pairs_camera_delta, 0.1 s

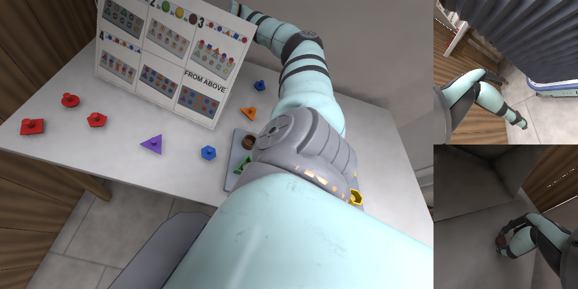R -71 -331 711, -21 48 85, -98 -17 -15, 7, tips 10 25 104, 21 52 105, 6 37 59. L -284 610 328, -21 47 86, 4 88 -48, 81, tips 13 10 103, 18 -89 104, 3 -90 105. Base. Head -55 52. Camera 1237, 21 -48 -85

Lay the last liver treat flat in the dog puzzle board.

R: position x=+5 y=-8 z=-15 rotation rx=+0.2 ry=-0.7 rz=-1.3 grip=-7 thumb thumb_x=+6 thumb_y=+20 thumb_z=-7 index index_x=-4 index_y=-21 index_z=-9 middle middle_x=+0 middle_y=+0 middle_z=-3 | L: position x=+0 y=+0 z=+0 | base forward=+0 left=+0 turn_left=+0.0
